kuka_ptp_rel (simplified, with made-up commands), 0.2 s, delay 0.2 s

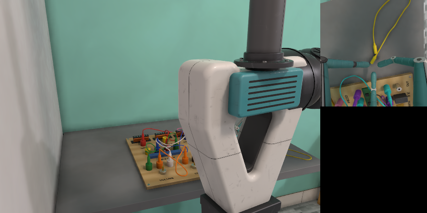R joints 114 90 -126 130 80 -79 -89, 394 -442 22, 0 0 -100, -64 77 0, 25, tips 0 -19 168, 16 9 168, -16 10 167. Torso joints 331. Base. Camera -316 320 516, 86 -40 -31, -43 -90 -1

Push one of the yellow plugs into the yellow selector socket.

PTP_REL {A1 -1.52, A2 -0.53, A3 -0.62, A4 -0.62, A5 -1.15, A6 1.87, A7 0.26}
GRIP(25.0)
